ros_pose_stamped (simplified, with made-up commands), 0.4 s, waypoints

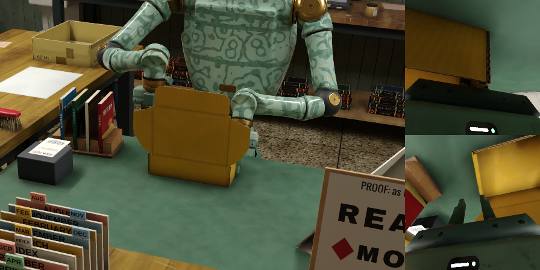R 477 -161 119, 14 0 -99, -2 100 0, 34. L 466 102 19, 51 1 -86, -2 100 0, 9. Base. Camera 2016 378 839, -88 -22 -41, -26 96 5
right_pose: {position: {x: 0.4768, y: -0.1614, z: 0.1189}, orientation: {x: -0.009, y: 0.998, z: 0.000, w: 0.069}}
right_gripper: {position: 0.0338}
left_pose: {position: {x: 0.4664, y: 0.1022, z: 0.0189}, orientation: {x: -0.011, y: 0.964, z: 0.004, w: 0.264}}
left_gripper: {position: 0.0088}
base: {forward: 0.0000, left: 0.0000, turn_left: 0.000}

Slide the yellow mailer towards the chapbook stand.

right_pose: {position: {x: 0.4769, y: -0.1880, z: 0.1575}, orientation: {x: -0.011, y: 0.999, z: -0.002, w: 0.040}}
left_pose: {position: {x: 0.4868, y: 0.1164, z: 0.0191}, orientation: {x: -0.002, y: 0.964, z: 0.003, w: 0.266}}
left_gripper: {position: 0.0000}
base: {forward: 0.0001, left: -0.0001, turn_left: 0.000}
